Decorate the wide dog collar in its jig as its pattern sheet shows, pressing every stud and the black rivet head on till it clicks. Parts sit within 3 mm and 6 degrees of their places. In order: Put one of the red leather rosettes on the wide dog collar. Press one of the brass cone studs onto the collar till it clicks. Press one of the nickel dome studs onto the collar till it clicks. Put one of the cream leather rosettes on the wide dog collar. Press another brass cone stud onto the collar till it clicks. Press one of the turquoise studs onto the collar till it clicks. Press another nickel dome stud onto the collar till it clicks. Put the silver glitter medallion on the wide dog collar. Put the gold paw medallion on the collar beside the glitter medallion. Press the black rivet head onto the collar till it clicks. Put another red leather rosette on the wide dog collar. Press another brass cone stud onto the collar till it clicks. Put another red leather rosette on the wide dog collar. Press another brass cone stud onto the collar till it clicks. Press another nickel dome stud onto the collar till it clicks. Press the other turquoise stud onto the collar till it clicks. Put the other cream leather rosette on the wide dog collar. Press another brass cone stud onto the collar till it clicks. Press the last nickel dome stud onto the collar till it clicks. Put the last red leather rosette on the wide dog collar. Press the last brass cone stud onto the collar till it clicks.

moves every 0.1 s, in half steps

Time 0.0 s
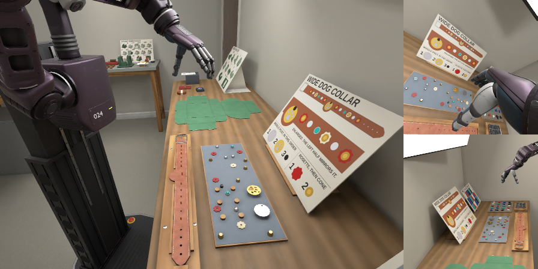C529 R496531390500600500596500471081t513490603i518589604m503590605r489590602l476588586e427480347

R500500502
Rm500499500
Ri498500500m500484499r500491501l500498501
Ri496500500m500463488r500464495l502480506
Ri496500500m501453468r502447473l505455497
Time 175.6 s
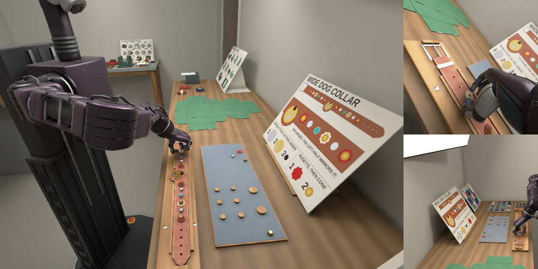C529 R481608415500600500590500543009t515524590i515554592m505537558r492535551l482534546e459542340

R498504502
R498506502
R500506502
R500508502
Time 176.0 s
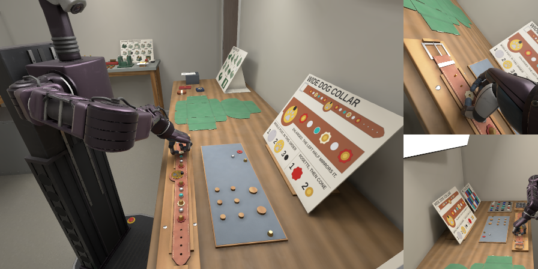C529 R481610415500600500590500543009t514524590i515553592m505537558r492535551l482534546e459544340

R498508502
R498508502
hold
hold
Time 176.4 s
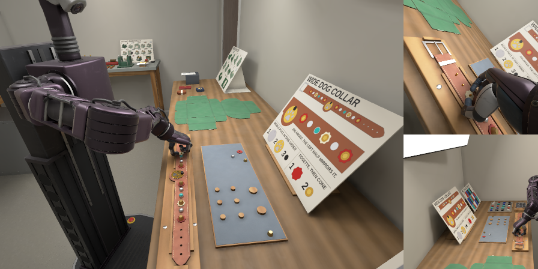C529 R481611415500600500590500543009t514524590i515553591m505537558r492535551l482534546e459545340

hold
Rt500501500i500498500
R500498502t500499500i500500501
Rt500498500i500502500
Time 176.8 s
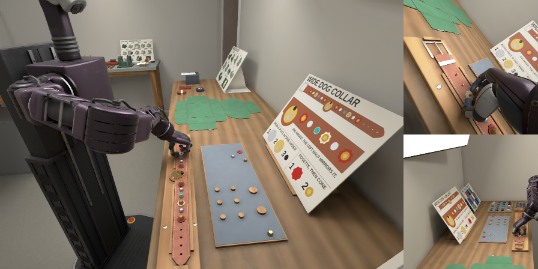C529 R481611415500600500590500543009t514523590i515553592m505537558r492535551l482534546e459545340

R500494502t500496501i500504500
R498486502t500498500m500500501r500500501l500500501
R500476502t500504500i500498500m500499505r500499504l500499504
R512472501500502500500t500504499i500496499m500499504r500499503l500499503
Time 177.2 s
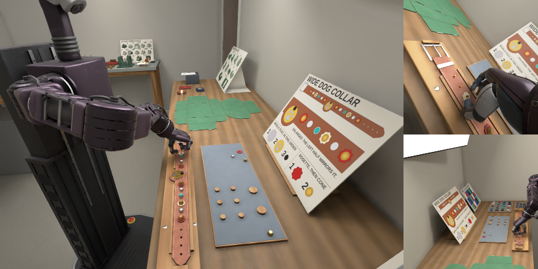C529 R481607415500600500590500543010t514523591i515555592m505536561r492534554l482533549e458543340

R530472497500504500500t500504500i500497500m500500503r500499503l500500502
R558484493500506500500t500501499i500498499m500501500r500500501e500478500
R581494489500506500500t500501500i500500501m500500501e502480504
R599498486500508500500t500500499i500498499m500500499e507486513
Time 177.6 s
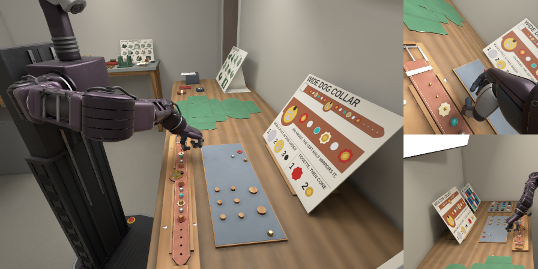C529 R494605412499600500592501539007t514525590i515553591m506536562r492534555l482533550e459538340

R605498483500510498500t500500501i500500501m500500501e509490517
R607500483500510498500
R609500483500510498500
R611498483500510498500
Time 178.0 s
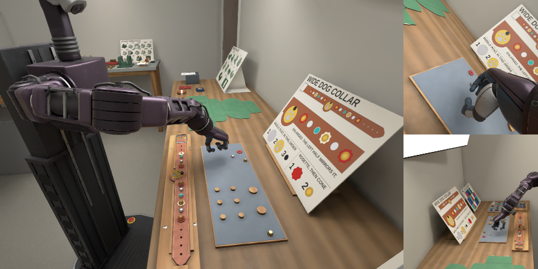C529 R517605408500600500595500532007t514525591i515553592m506537563r492534555l482533550e461537345

R607500483500510498500
R595508486500510500500e520516544
R579518489500508498500e520520546
R555524491500506498500
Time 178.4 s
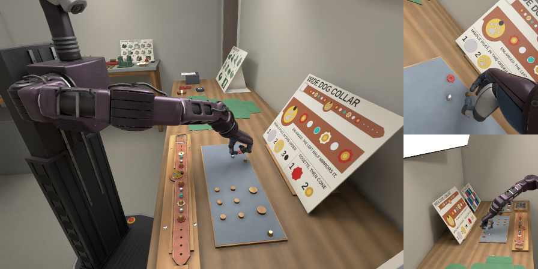C529 R535607405500600500596500526007t514525591i515553592m506537563r492534555l482533550e466540354

R534526495
R516516499
hold
hold
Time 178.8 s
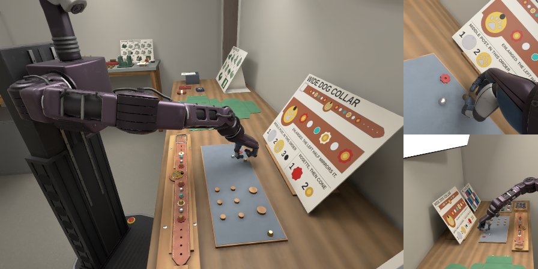C529 R539610404500600500597500525007t514525591i515553592m506537563r492534555l482533550e467544357

R498500502
hold
R500504502
R500508504
R500514504
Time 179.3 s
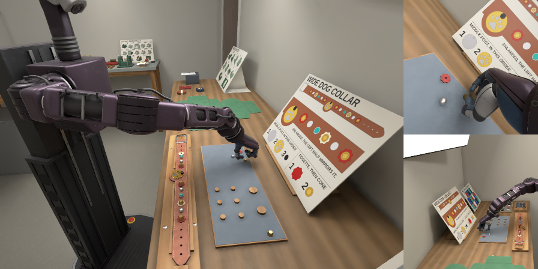C529 R539611404500600500597500525007t514525591i515553592m506537563r492534555l482533550e467545358

R500514502
R500512502
R498506502
R498504502t500505500i500494500
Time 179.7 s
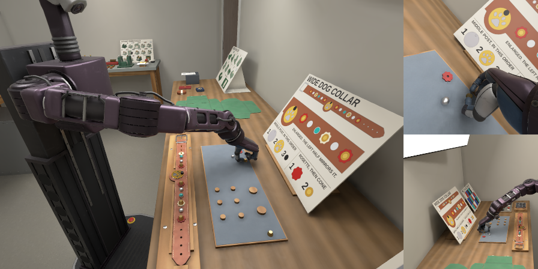C529 R539613405500600500597500525007t514525591i515553592m506537563r492534555l482533550e467546359

R498502502500498500500
Ri501494500
Rt500499499i500498499
Rt501501498i501497498m500500498r500500499l500500499
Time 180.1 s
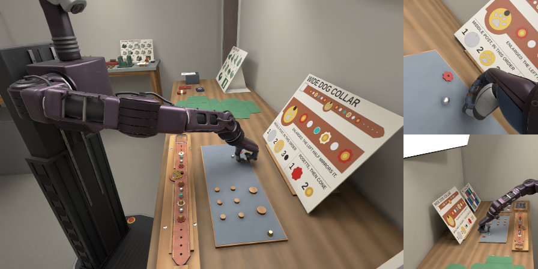C529 R539613405500600500596500526003t514528591i515549593m506537563r492534555l482533550e467547359

Rm500500497r500500498l500500498
Rt501504498i501497498r500500497
Rm500500497l501500498
R498494500i500497499
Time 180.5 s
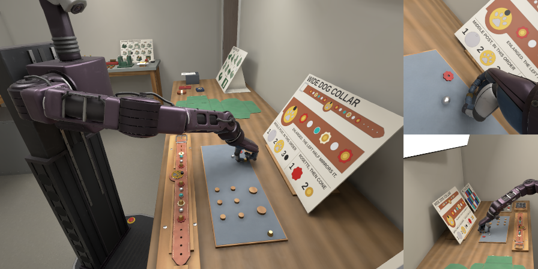C529 R539614405500600500596500526003t515527590i516549592m506537559r492534552l482533548e467547359

R498486500t500503499m500500498r499501499
R492474503
R478466506
R455462510
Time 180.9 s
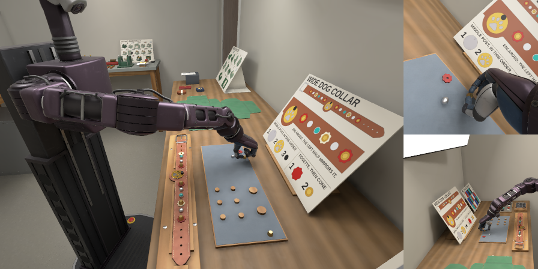C529 R538610405500600500596500526003t515527591i515549592m506537558r491535552l482533547e467544356

R429466514
R407474516e483462459
R395488519
R387496522
